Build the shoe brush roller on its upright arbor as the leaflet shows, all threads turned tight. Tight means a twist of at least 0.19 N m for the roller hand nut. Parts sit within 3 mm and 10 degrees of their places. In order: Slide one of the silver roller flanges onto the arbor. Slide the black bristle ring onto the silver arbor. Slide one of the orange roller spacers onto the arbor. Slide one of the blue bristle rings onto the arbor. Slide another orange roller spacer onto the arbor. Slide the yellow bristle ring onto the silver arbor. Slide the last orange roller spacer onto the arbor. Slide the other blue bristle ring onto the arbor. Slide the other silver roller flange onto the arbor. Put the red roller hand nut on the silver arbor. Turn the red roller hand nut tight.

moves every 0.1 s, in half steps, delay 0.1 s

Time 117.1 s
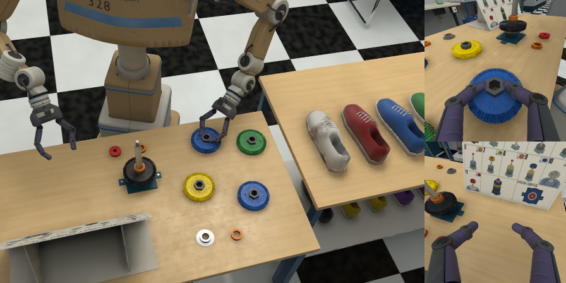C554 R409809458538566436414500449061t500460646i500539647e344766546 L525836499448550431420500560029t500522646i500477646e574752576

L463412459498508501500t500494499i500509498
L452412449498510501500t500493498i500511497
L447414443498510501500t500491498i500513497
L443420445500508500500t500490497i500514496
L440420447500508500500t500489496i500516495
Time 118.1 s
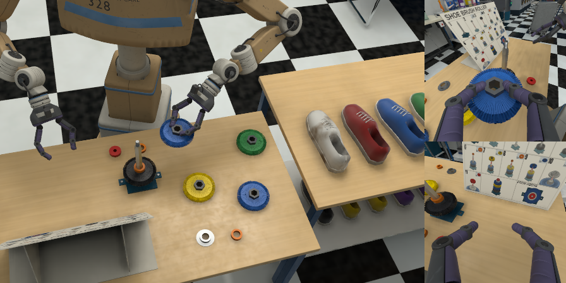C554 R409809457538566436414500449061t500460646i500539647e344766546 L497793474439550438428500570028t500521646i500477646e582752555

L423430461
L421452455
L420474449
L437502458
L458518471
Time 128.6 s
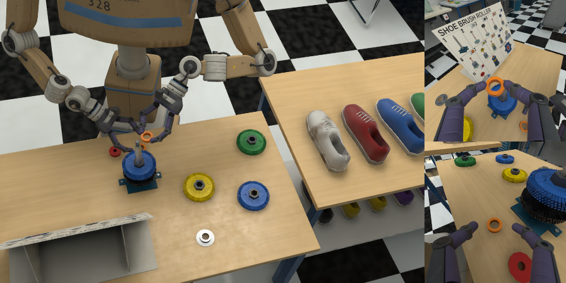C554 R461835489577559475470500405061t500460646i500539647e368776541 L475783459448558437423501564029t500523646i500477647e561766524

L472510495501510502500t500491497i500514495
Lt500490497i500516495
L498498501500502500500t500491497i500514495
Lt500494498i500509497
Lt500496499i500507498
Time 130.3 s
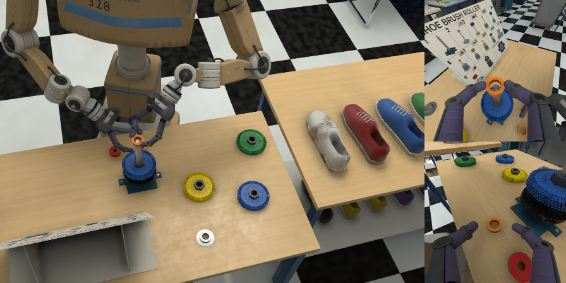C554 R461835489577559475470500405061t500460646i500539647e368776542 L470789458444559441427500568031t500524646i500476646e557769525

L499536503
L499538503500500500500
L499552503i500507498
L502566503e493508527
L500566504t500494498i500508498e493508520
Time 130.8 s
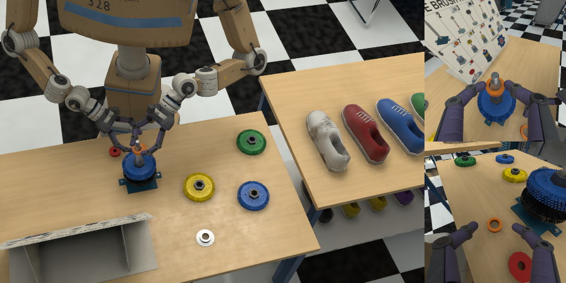C554 R461835489577559475470500405061t500460646i500539647e368776542 L470801458444559441427499569031t500524646i500477646e555773533

L499556503t500493498i500510497e490508515
L501540502t500491498i500511497
L501524502t500491497i500513496
Lt500494498i500508498
L500502504i500506498
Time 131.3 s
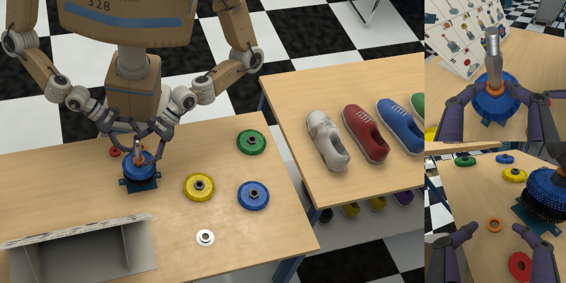C554 R461835489577559475470500405061t500460646i500539647e368776542 L470814458444559441427500569030t500524646i500477646e553774537

Li500507498
hold
Lt500495499
Lt500498500i500502500
L502498503t500501500i500499500
Lt500503500i500497500
L505496504t500505500i500495500
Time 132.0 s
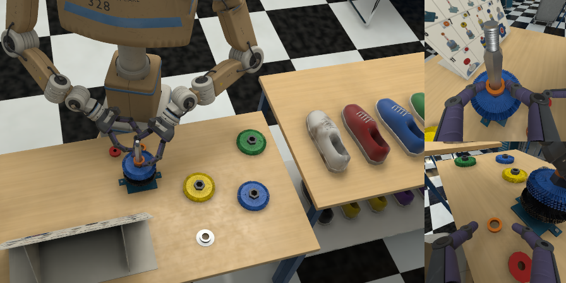C554 R461835489577559475470500405061t500460646i500539647e368776542 L470815458444559441427500568033t500525646i500476647e553774537

L521484516t500514500i500486500
L542474529500498500500t500512500i500488500
L571482528500496500500t500507500
L594498515500494500500
L600518498500494500500
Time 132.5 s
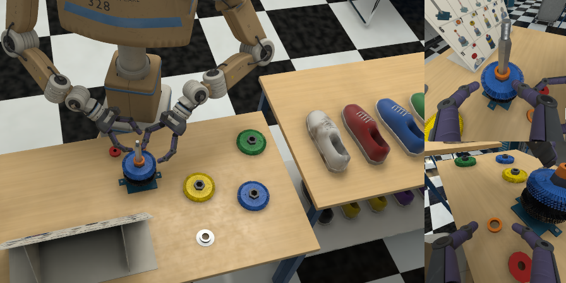C554 R461835489577559475470500405061t500460646i500539647e368776542 L482812462446559440426500567059t500538646i500463647e562770542

L596532486500494500500
L595538485500492500500
L596540486499488498500
L597542488499484498500e522480510
L591540489499484498500
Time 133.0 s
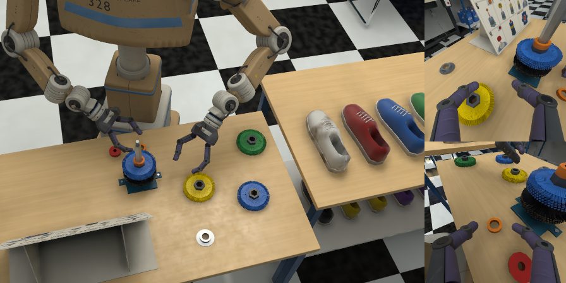C554 R461835489577559475470500405061t500460646i500539647e368776541 L509822458451559436420500560060t500538646i500462647e574761546

L566540487500486500500
L536538486500488500500
L513522490499492498500
hold
hold
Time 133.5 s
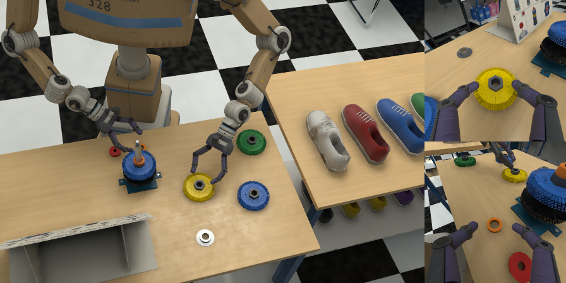C554 R461835489577559475470500405061t500460646i500539647e368776541 L522831455458559431415500552060t500538646i500462647e574761546

hold
hold
hold
L497496499
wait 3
L495510496t500495500i500505500
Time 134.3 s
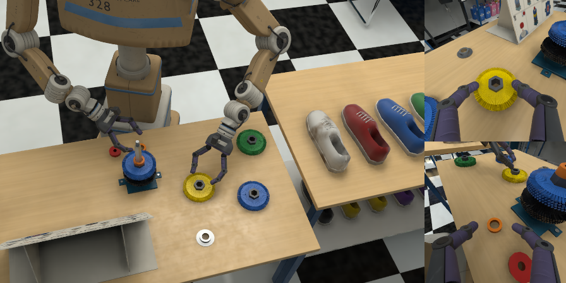C554 R461835489577559475470500405061t500460646i500539647e368776541 L521831454458559431415500552060t500538646i500462647e574761546

L490522490
L489524488t500495500i500505500
L490520490500502500500t500494500i500505500
L493514492t500494500i500505500
L495510496500500500500t500494500i500505500
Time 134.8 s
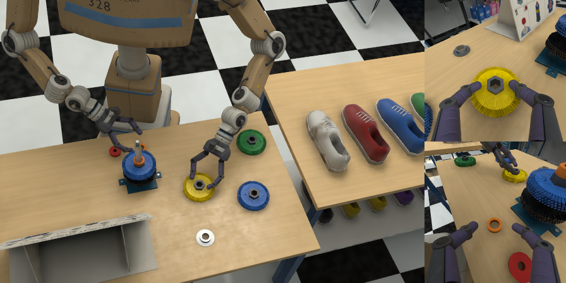C554 R461835489577559475470500405061t500460646i500539647e368776541 L520836452457559431415500553048t500532647i500468647e570765544

Lt500494500i500505500
Lt500494500i500505500
Lt500494500i500505500
L498498501t500494499i500505500
Lt500499499i500505500
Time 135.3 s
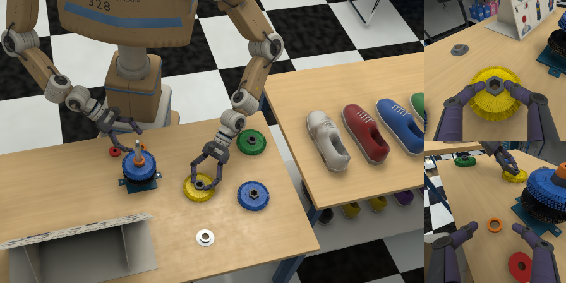C554 R461835489577559475470500405061t500460646i500539647e368776542 L519838451457559431415500553032t500523647i500475647e569766543

Lt500495498i500506498
Lt500491497i500512496
L497492502t500492498i500509497
L497470502t500494498i500507498
L497442502500504500500
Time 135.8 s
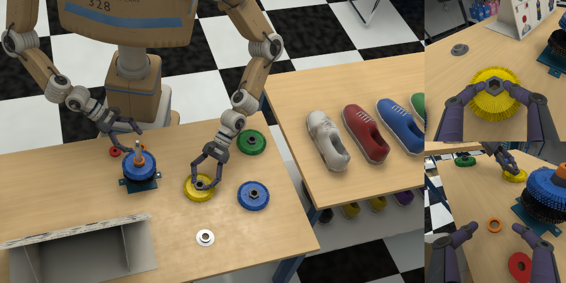C554 R462835489577559475470500405061t500460646i500539647e368776541 L519838451457559432415500553029t500521646i500476647e569766543

L491420505500508500500
L482404505500510500500t500494498i500509497
L476398507498512501500t500493498i500511497e543452487
L470396508498516501500t500492497i500513496
L467400507500518500500t500490497i500514496
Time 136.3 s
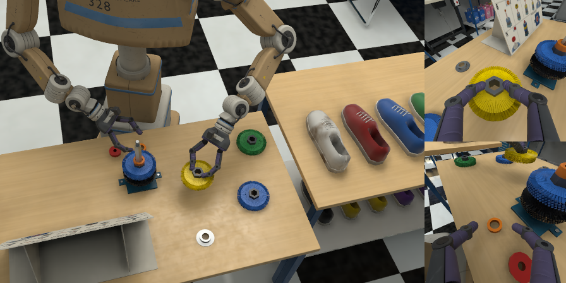C554 R461835489577559475470500405061t500460646i500539647e368776542 L516817452453559435419500558029t500521646i500476646e578756543

L463402508500520500500t500489497i500516495
L456402504500522500500i500517495
L451408503500520500500
L438420505501516502500
L423430510499512503500t500489496
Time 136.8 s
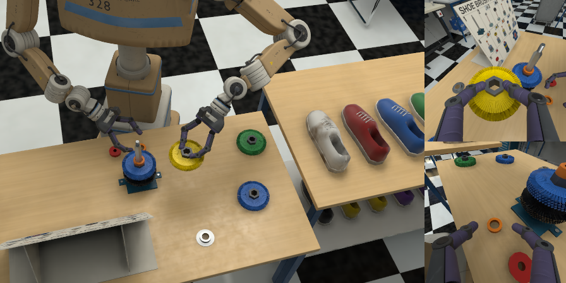C554 R461835489577559475470500405061t500460646i500539647e368775542 L505792454443559443430500571028t500521646i500476646e585746533

L412448516498504501500
L409460518500498500500
L427476514500496500500
L448488509500496500500
L459494510500496500500
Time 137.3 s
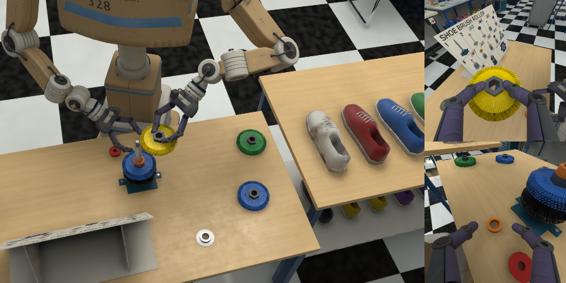C554 R461835489577559475470500405061t500460646i500539647e368775542 L484779457441559445432500573028t500521646i500476646e575753519

L459492510e454530476
L457492509500498500500e400580502
L460502502500496500500e385588520
L460516498502496499500
L468514497
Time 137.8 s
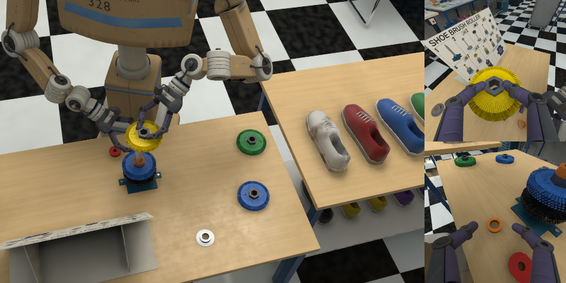C554 R461835489577559475470500405061t500460646i500539647e368776542 L474779458442558443430500571028t500521646i500476646e555768518

L486506499
hold
hold
hold
hold
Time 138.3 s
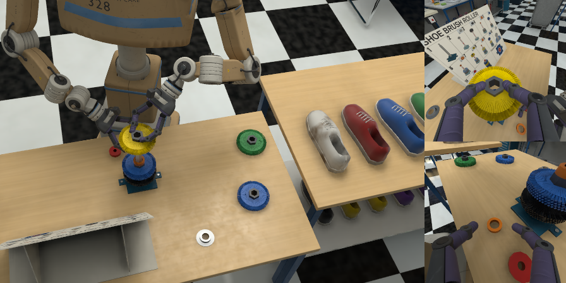C554 R461835489577559475470500405061t500460646i500539647e368776542 L470781458443559443429500571028t500521646i500476646e550771519

hold
L500498504
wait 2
R507512500t500502500i500498500 L498512504500498500500
R515524498t500505500i500495500 L496528505
R518524499t500505500 L498534504
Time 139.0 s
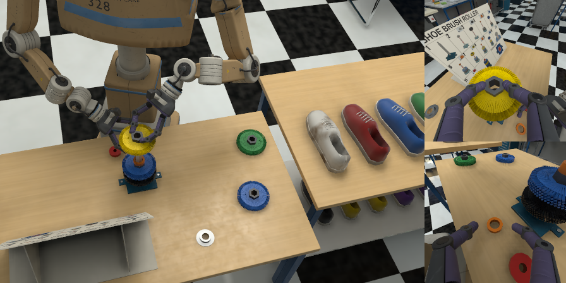C554 R463837489577559476470500405060t500461646i500538647e369776541 L469783458443559443429500570028t500521646i500476646e549772521

R513520499t500505500i500495500 L501532502
R509516499t500505500i500495500 L501532502
R506510499t500505500i500495500 L499532503
R503504501t500505500i500495500 L499544503
Rt500505500i500494500 L500558504
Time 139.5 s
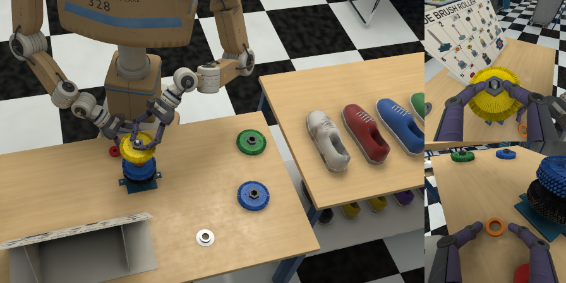C554 R466842488577559475470500405044t500470646i500530647e374777540 L469794458443559443429500570028t500521646i500476646e547776534

Rt500505500i500494500 L500558504
Rt500505500i500494500 L500552504
Rt500505500i500494500 L499536503
Rt500501499i500498499 L499520503
Rt500505498i500492497 L499508503
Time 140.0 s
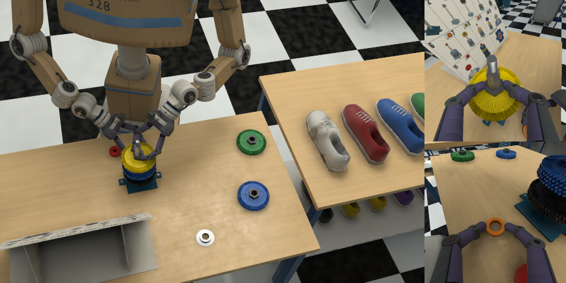C554 R466842488577559475470500405032t500476646i500524647e374777540 L470807458443559443429500570028t500521646i500476646e544778544

Rt500509497i500486495
Rt500511497i500483495
Ri500484495
R501494502t500511497 Lt500492498i500513496
R500474500e486496496 L500498504t500497499i500505499
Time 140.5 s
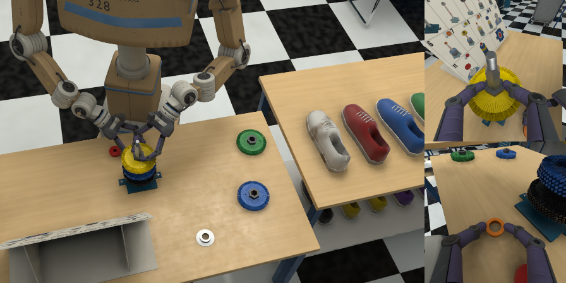C554 R466842488577559475470500405030t500476646i500523646e374777540 L469808458443559442429500570028t500521646i500476646e544778544

R498448501500502500500e474494499 Lt500501500i500499500
R496424498500506500500 Lt500503500i500497500
R494410494499508498500 L503496505t500505500i500495500
R492402491499510498500 L521486516500496500500t500519500i500484500
R491402484502512499500 L543474526500492500500t500518500i500488500
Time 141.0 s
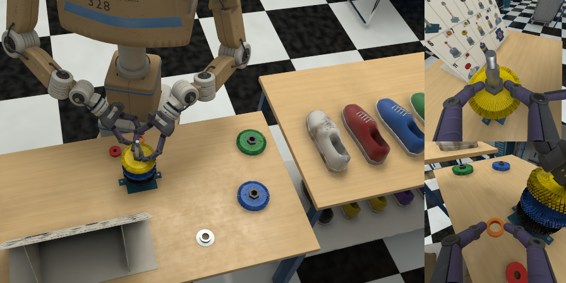C554 R465825487575559472465500406030t500476646i500523646e368776541 L470808459444559442428500570038t500526646i500472647e544778545

R490402478500514500500 L570476529498486501500t500510500i500493500
R489404472500514500500e489486469 L590486520498480501500
R492410466500512500500 L598500506500480500500t500499500
R493410456499512498500 L602512497500478500500
R500416447500510500500 L600520489498478501500
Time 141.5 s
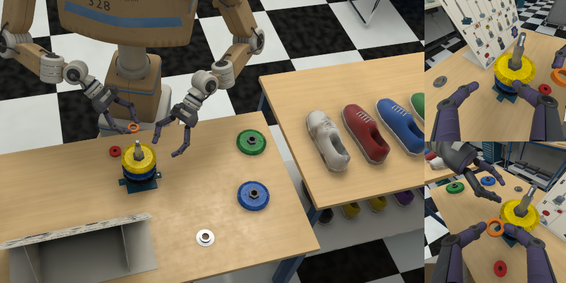C554 R462800479571559463454500411030t500476646i500523646e365773535 L492805463453559434419499558061t500539646i500462647e556773556

R505422440500506500500 L600524486497478499500
R513438435500506500500 L598526485499476498500
R520452431500506500500 L598526485499476498500
R525480447500506500500 L599526487499476498500
R524504465500504500500 L597526488500476500500
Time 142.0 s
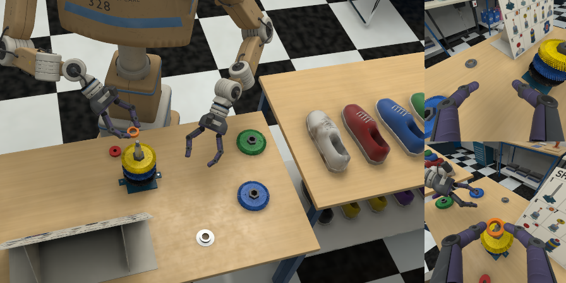C554 R465783461569559458448500415029t500476646i500523646e372765518 L520812458467558426408500540061t500539646i500462647e563767563

R513508483 L596526491500474500500
L597524493499474498500
L594524495501476497500
L594528492502476499500
R499498503 L593532488500474500500
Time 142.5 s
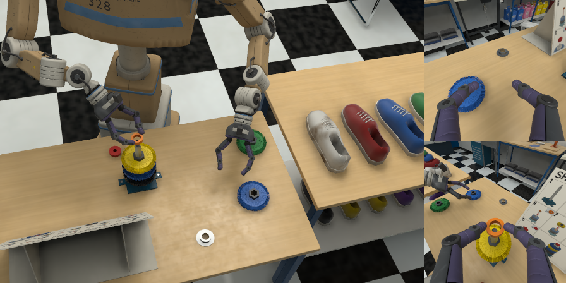C554 R468785458568559457447500415029t500476646i500523646e376764516 L547820454485559420402500519061t500539646i500462647e565765565

L582536485499474498500
L559538482501476497500
L532534484502482499500
L511520491500490500500
hold
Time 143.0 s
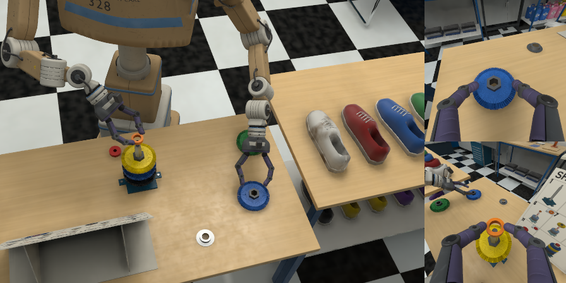C554 R468785458568559457447500415029t500476646i500523646e376764516 L564831450500559419400499499061t500539646i500462647e561769560

L498498501
hold
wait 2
L498494501
R497496502
hold
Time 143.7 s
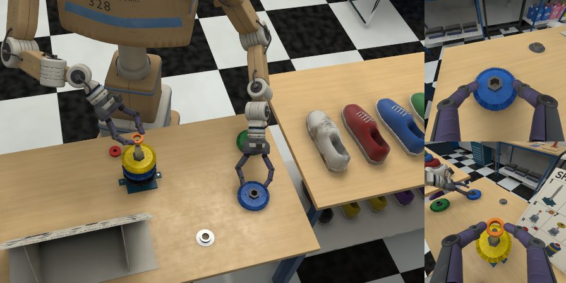C554 R468785458568559457447500415029t500476646i500523646e376764516 L564831449501559419400500499061t500539646i500462647e560770559

R498496504 L498496501
hold
hold
R498514501 L499510494t500495500i500505500
R498530501 L499522487
R497536502e494508513 L500524484t500495500i500505500
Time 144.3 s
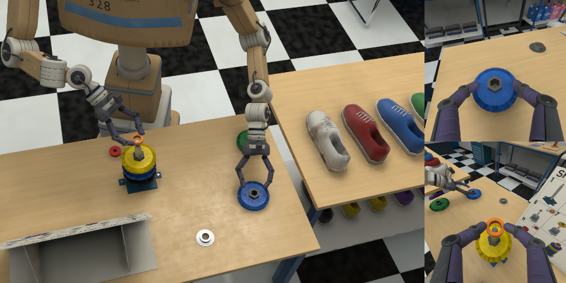C554 R468787458568559457447500415029t500476646i500523646e376764517 L564833448501559419400500499056t500537646i500464647e560770558

R497534502e493508511 L499520487t500495500i500505500
R498534504 L499514491t500494500i500506500
R498534504 L500508496t500494500i500506500
R498538504 L499502498t500494500i500506500
R498544504 Lt500494500i500506500
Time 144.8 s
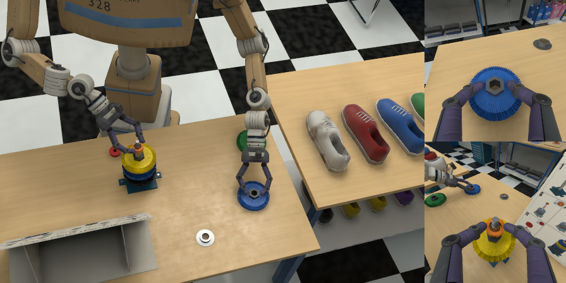C554 R468798458568559457447500415030t500476646i500523646e375767520 L564838445501558419400499499040t500528646i500472647e558772553

R498536501 Lt500494500i500506500
R499524503 Lt500494500i500506500
R499510503 Lt500498499i500503499
Lt500495498i500509497
Lt500491496i500515494
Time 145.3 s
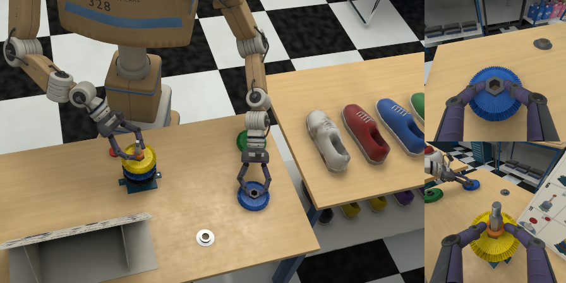C554 R468805458568559457447500415030t500476646i500523646e375769523 L564838445501559419400500499030t500523646i500476647e558772552

Lt500488496i500517494
Rt500508498i500488497 L497492502500502500500
R497496502t500503499i500496499 L486468503500510500500e525486507
R495496503t500499500i500501500 L472442507499520498500
Rt500497500i500503500 L453428511500528500500
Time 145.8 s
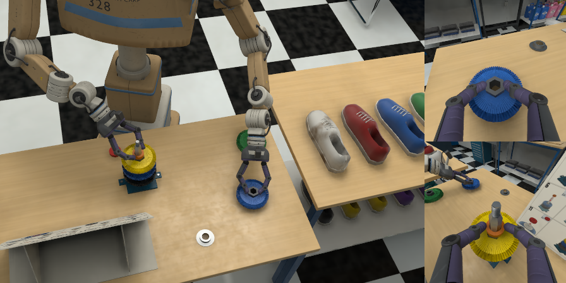C554 R468805458568559457447500415031t500476646i500524647e375769523 L562834445497559419400500504028t500522646i500478646e560771553

R494496506t500495500i500505500 L440418512500534500500
R478488515t500483500i500517500 L431416512500534500500
R460482527501502502500 L429414513500534500500
R442498540502504503500 L427416514500534500500
R435522547503506505500e444504539 L427420514499532503500
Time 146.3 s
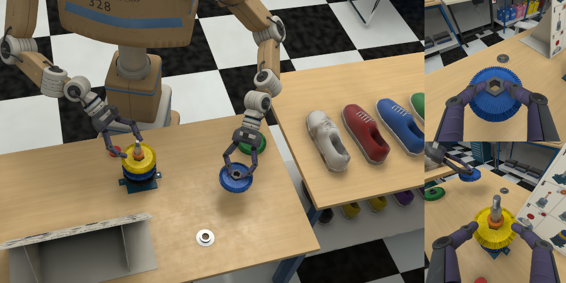C554 R462803462567560456446500416063t500459646i500539647e371770526 L545813448474559424405501533028t500522646i500478646e571763557

R437546550506506506500e450506545 L424420516499530503500
R446562547507506508500 L424422516500528500500
R454568549505506509500 L418426515500524500500e528476461
R458570552505506509500 L414432515501520502500
R460568555505504509500 L409440518499516503500
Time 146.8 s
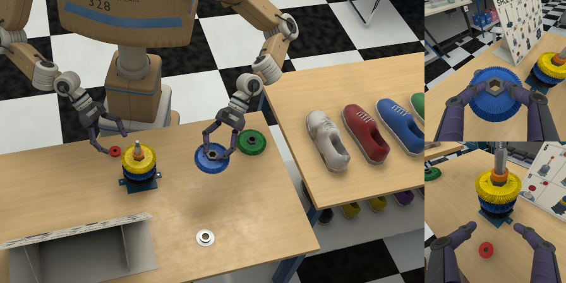C554 R447818475560567456441500419067t500458646i500542647e359772539 L524793453456559432416500554028t500522646i500478646e580755551

R466564554505504509500 L404448518498514501500
R478556545504504507500 L399456517500512500500
R488544528505502504500 L398464515500510500500
R495526515504502502500 L394468512501508502500
L397474513501508502500
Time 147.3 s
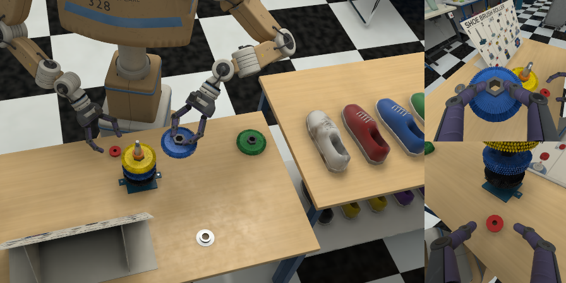C554 R441833485555572458439500421067t500458646i500542647e357774550 L498782457449559437422500563028t500522646i500478646e576758535

L423482510500506500500
L450490506500504500500
L461494504498504501500e457524481
L460492502498506501500e392566504
L464498505e363574514
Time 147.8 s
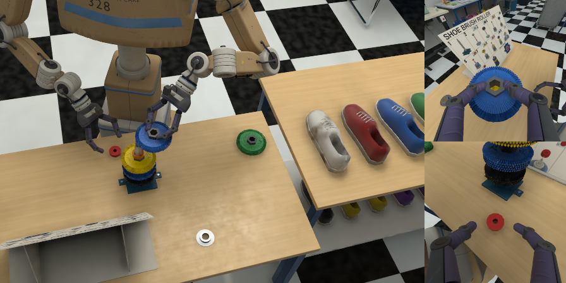C554 R441834486555572458439500421067t500458646i500542647e357774550 L481779459446558439425501566028t500522646i500478646e564764521

L465504504502502499500e405540504
L460508498502504499500e454512492
L458512494502508499500e475504493
L475508496e487502498
L491500501
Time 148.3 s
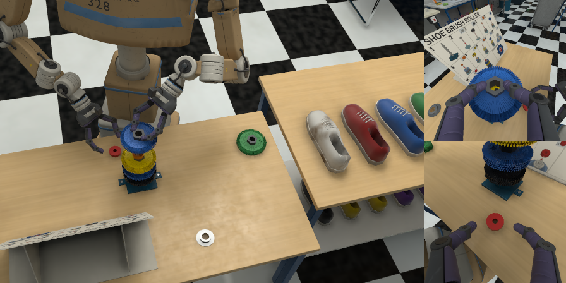C554 R441834486555572458439500421067t500458646i500542647e357774550 L470781458443559443429500570028t500522646i500478646e542775522

hold
hold
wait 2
L501498502
R501498502
hold
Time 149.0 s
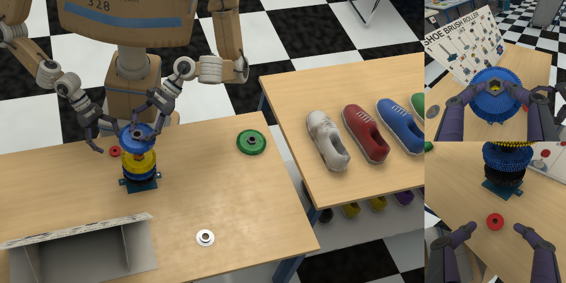C554 R441834486555572458439500421067t500458646i500542647e357774550 L470781458443559442429500570028t500522646i500478646e542775523

hold
hold
L499512503e503506521
L498526501e495514544
R501498502 L501532502e485518555
L501532502e485516555
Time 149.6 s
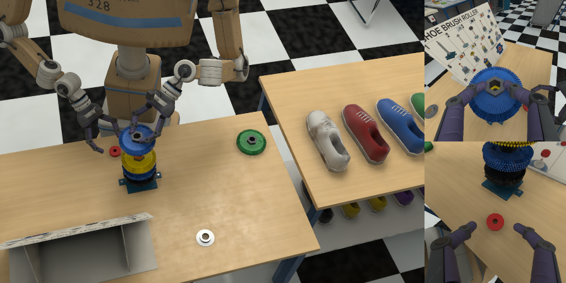C554 R441834486555572458439500421067t500458646i500542647e357774550 L469784458443559443429500570028t500522646i500478646e542776527

L501530502e497510543
L501530502e500506537
L500532504e496506537
L500532504
L499526503
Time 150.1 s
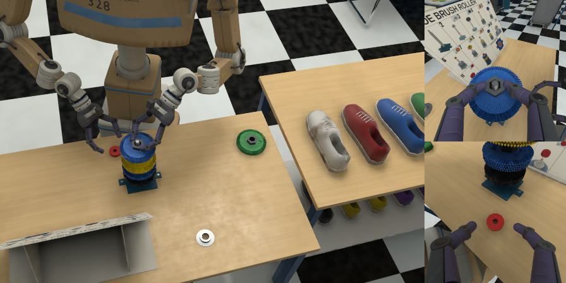C554 R441834486555572458439500421067t500458646i500542647e357774550 L470794458443559443429500570028t500522646i500478646e540779539

L501518502
L502508503
hold
hold
Lt500491497i500512496
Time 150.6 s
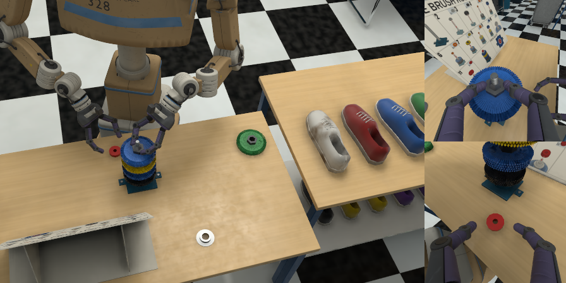C554 R441834486555572458439500421067t500458646i500542647e357774550 L470798458443559442429500570028t500522646i500478646e539779543

Lt500497499i500504499
L500498504t500501500i500499500
L504496507500498500500t500503500i500497500
L521482516500496500500t500505500i500496500
L542468524498492501500t500517500i500484500
L569468516497488502500t500514500i500486500
L588478496496482505500i500490500
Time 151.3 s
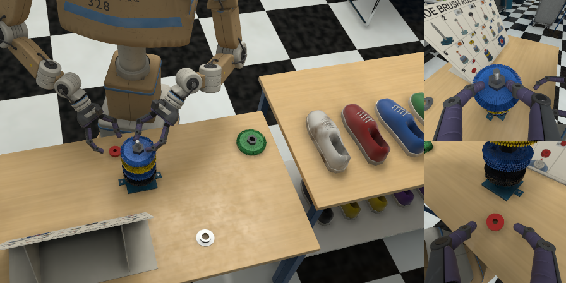C554 R441834486555572458439501421067t500458646i500542647e357774550 L474795460445558440426500568043t500530646i500471647e543778546

L590496469494480506500
L586514448493478504500i500499500
L579530436492476502500
L571540434492474502500
L563550434492472502500
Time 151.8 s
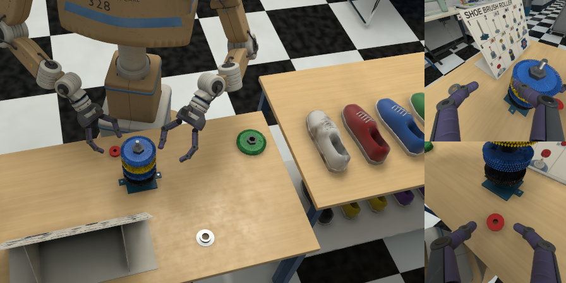C554 R441834486555572458439500421067t500458646i500542647e357774550 L497796450455553428415500553062t500539646i500461647e550776551

L557558435492472502500
L552566433494470501500
L544566436496468500500
L539568436496468500500
L538570434497466499500
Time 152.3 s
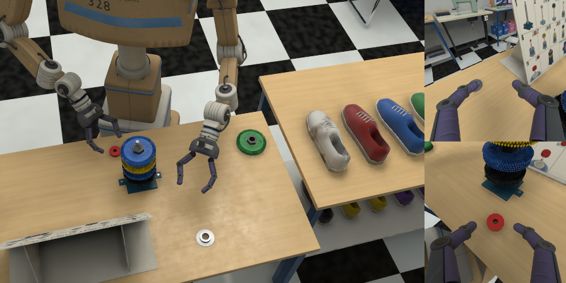C554 R441834486555572458439500421067t500458646i500542647e357774550 L513812431474548416404499530062t500539646i500461647e539779547

L537570435497466499500
L532570435499466498500
L522562446499472498500
L510546462499478498500
L502524483
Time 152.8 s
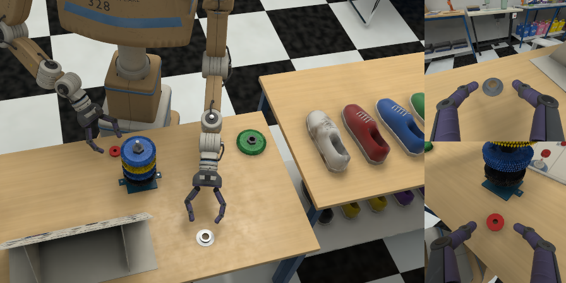C554 R441834486555572458439500421067t500458646i500542647e357774550 L523831413498546411400499502062t500539646i500461647e527779529

hold
L497498502500498500500
hold
hold
L500508493t500495500i500505500
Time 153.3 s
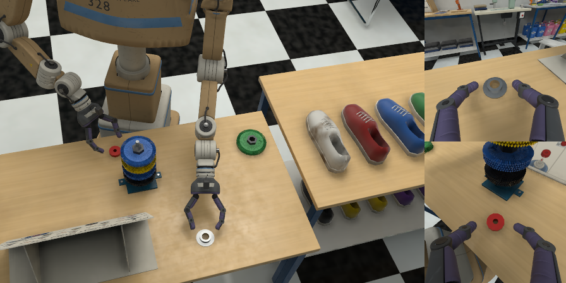C554 R441834486555572458439500421067t500458646i500542647e357774550 L523835411503545411400500496062t500539646i500461647e524777524

L503518485
L504518484t500495500i500505500
L502516487t500495500i500505500
L499510491502500499500t500495500i500505500
L500504493t500495500i500505500
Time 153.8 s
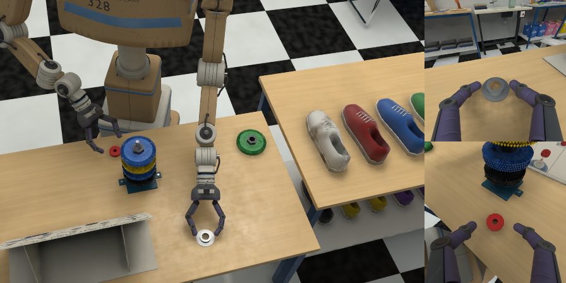C554 R441834486555572458439500421067t500458646i500542647e357774550 L524839407503545411400500496050t500533646i500467647e523775516

L501502497t500495500i500505500
L501502502t500495500i500506500
L499502503t500495500i500506500
L499504503t500495500i500506500
Lt500500499i500502500
